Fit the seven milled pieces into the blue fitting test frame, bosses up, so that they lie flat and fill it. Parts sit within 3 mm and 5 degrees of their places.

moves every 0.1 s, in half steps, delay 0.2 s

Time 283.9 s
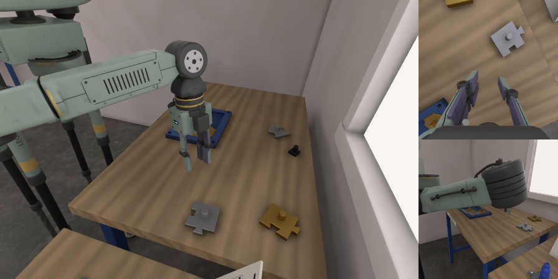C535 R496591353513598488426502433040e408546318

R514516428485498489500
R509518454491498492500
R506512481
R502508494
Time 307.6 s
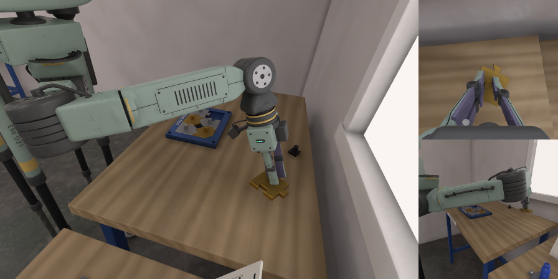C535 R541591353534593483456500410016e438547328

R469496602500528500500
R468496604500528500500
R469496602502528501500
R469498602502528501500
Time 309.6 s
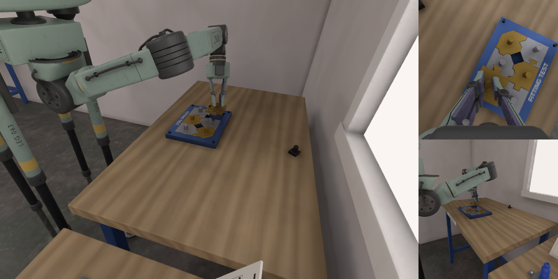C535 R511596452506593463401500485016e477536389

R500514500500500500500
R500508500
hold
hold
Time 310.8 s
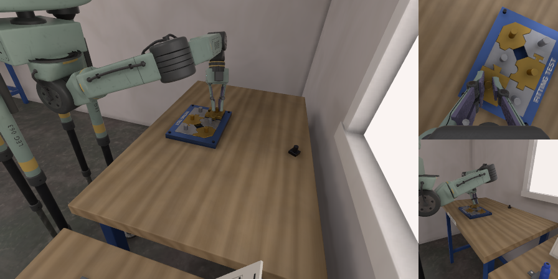C535 R510600452505593463401499485016e478538389

R498506499
R498508499
R500508500
R500506500
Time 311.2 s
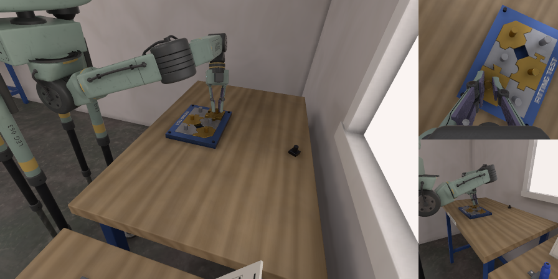C535 R510601452505593463401499485016e479539389

R500502500
R500500500
hold
hold
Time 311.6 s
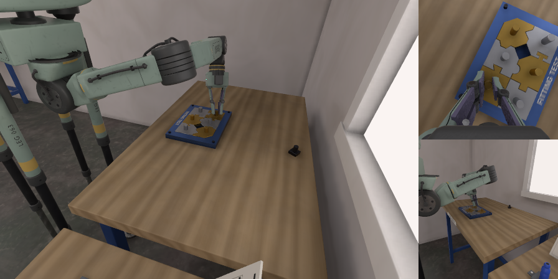C535 R510603452505593463401499485016e479540389

R500502500500500500510
R500502500500500500508
hold
hold
hold
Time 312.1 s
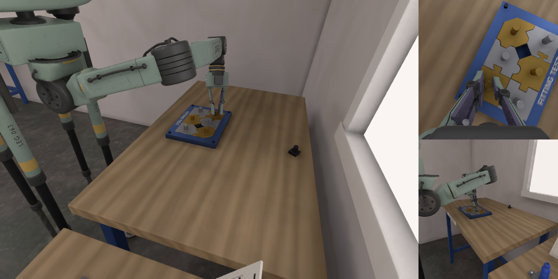C535 R510603452505593463401500485024e479540389

hold
R500492500
R500480500
R500466500
R503456497
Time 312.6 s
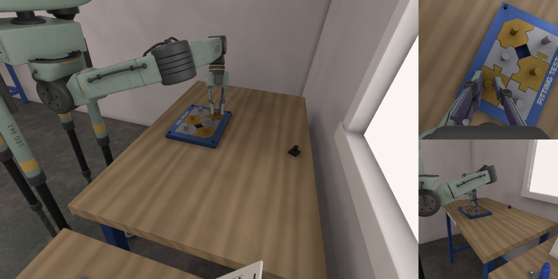C535 R510600452505593463401499485024e479539389

R517452486500492500500
R534460471499482502516
R554476456499472502500
R567490444500464500500
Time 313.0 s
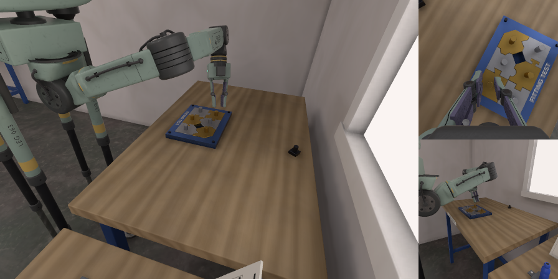C535 R515592448508593464403499476026e477535387

R575496436501460498500
R575498436499458497500
R575500436499458497500
R578502435500458500500
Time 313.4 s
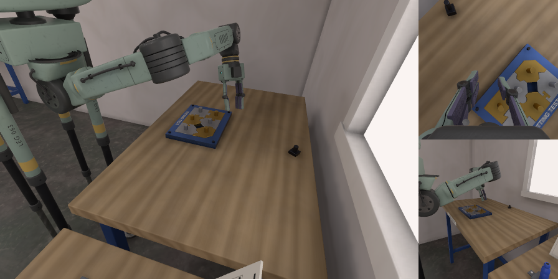C535 R529591437517593467412499452040e475535378

R575502436500460500500
R578500435499458497500
R578500435499458497500
R574500438501458498500
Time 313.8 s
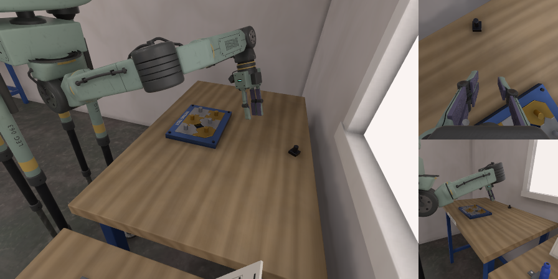C535 R548591421527593474433499425040e472538370

R575502436501458498500
R575506436501458498500
R574512440501460498500
R569516445501464498500
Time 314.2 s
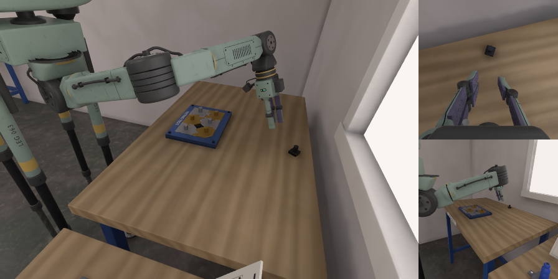C535 R562591410533593483455499410040e471542364

R552516459499472497500
R533516473499480497500
R516512487
R504508495501498498500
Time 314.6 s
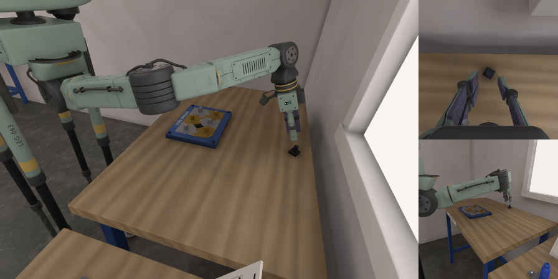C535 R573595401536593490475500403040e472547363

hold
R499502502
hold
hold
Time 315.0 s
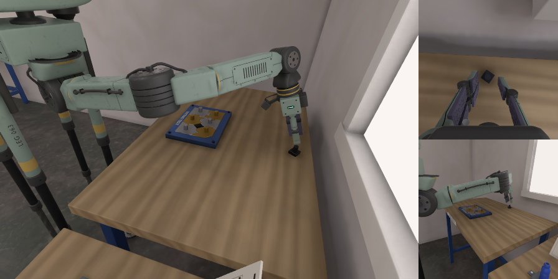C535 R574596400537592491476500403040e472548363

hold
R504510500
R509522499
R512532497
R514536497
R512530497
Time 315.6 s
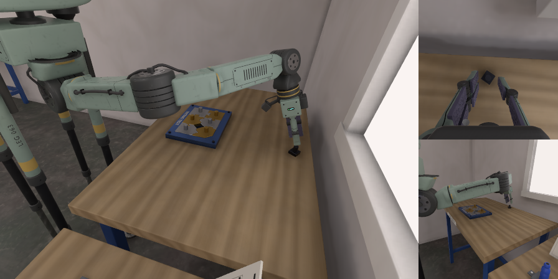C535 R575599400537592491476500403040e473550363

R510522498500500500490
R505514498
R502508501
hold
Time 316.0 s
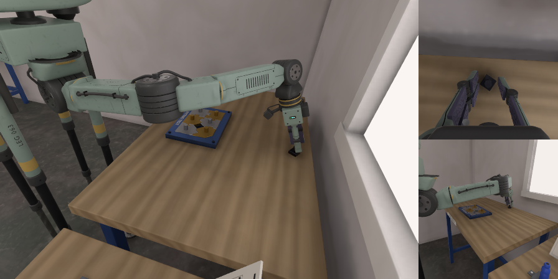C535 R578605400537593491476500403033e474553365

hold
R500500500500500500470
hold
hold
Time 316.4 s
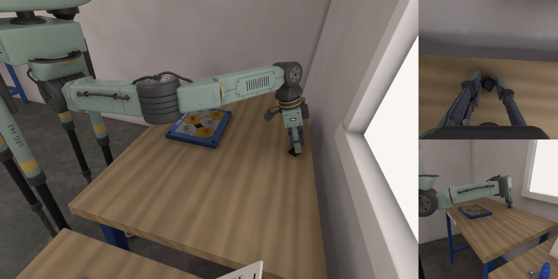C535 R578605400537592491476500403029e474553365

hold
hold
hold
hold
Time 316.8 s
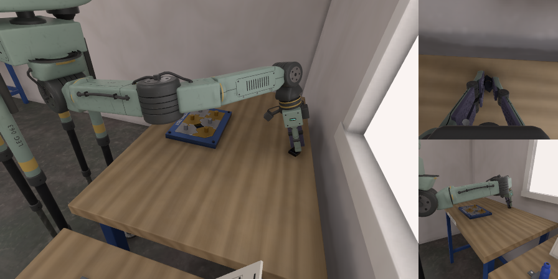C535 R578605400537592491476500403016e474553365

hold
R500490500
R497480501
R487462505
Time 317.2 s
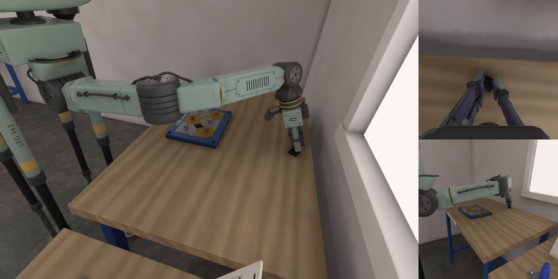C535 R578605400537593491476500403015e474553365

R471450512500502500500
R446446520500504500500
R425450529500506500500e471466466
R411466534500508500500
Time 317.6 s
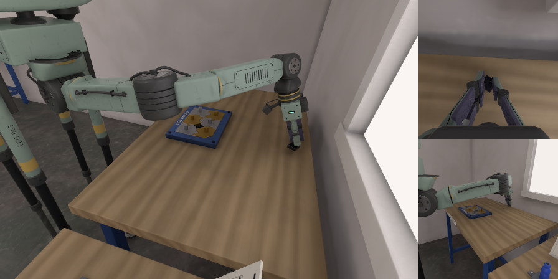C535 R573597401537592491475500403015e471547361

R406484536501508503500
R404494537501508503500
R404498535501508503500
R404500537501508503500
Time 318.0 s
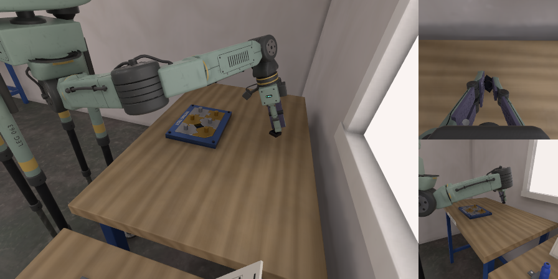C535 R554591408537592489470500404015e464541354

R404500537501508503500
R404500537499508502500
R405500538499508502500e490492493
R405502538501508503500e501518492
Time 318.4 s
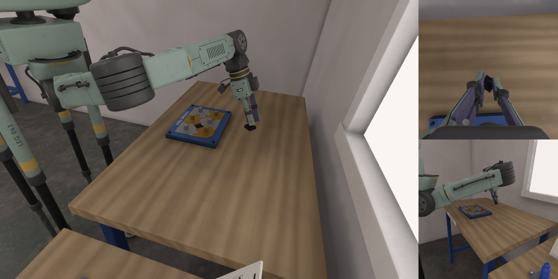C535 R534590416537592487465500406015e459536350

R404502537501508503500e506520496
R406502536501508503500
R408502537499508502500
R411506536499508502500
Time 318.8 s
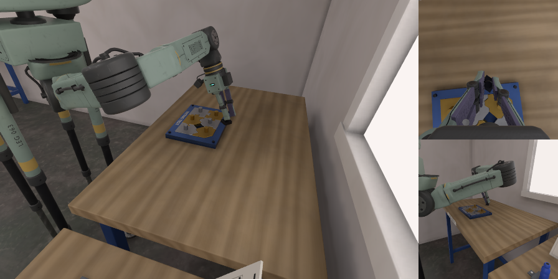C535 R511591424535592485459500409015e459538349

R419514533499508502500
R446522520
R470528513
R489528506
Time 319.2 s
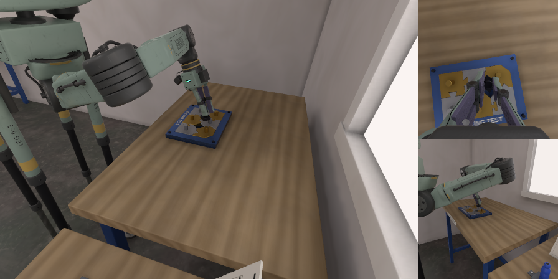C535 R496593430535592482455500411015e460535352

R497524503502500501500
R500516500
R500510500
hold
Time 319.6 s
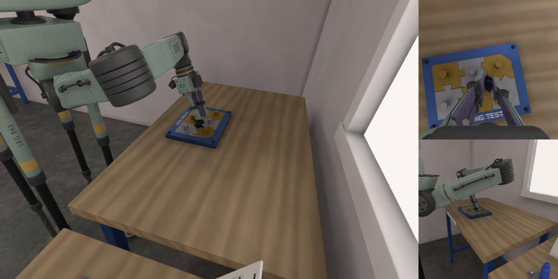C535 R494598431534592483455500411015e461537352

hold
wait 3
R500502500
R501504498
R499506497
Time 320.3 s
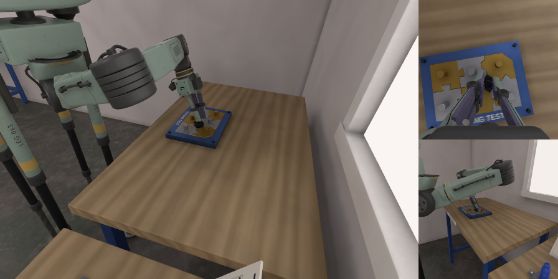C535 R494599431534592483455500411015e461537352

R498506499
R500508500
R500508500
R500510500
